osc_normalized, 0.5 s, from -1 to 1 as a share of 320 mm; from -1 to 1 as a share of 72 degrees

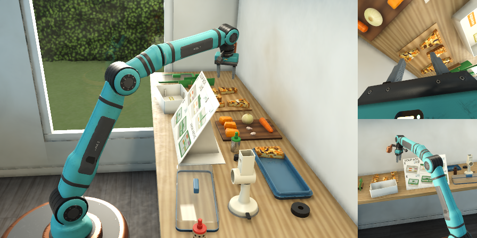R 456 765 220, -5 23 -97, -98 -21 0, 63. Base. Camera 1035 -806 761, -43 79 -43, 88 48 1

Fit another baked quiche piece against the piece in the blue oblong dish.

[-0.158, 0.105, -0.233, 0.005, -0.004, -0.494, -0.20, 0.000, 0.000, 0.000]
